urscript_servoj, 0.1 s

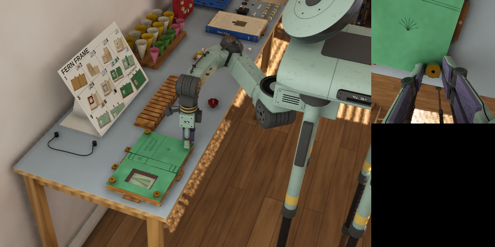R joints 50 94 -73 139 106 -98 -103, 509 101 50, 0 0 -100, 24 -97 0, 31. Torso joints 602. Base. Camera 32 1347 1220, 28 -72 -63, -93 -38 1
servoj([0.8782, 1.6398, -1.2692, 2.4325, 1.8487, -1.7109, -1.7981])
rq_move(190)
set_torso([0.602])
set_base([0.000, 0.000, 0.0000])

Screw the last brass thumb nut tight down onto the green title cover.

servoj([0.8710, 1.6246, -1.2648, 2.4330, 1.8421, -1.7266, -2.3027])
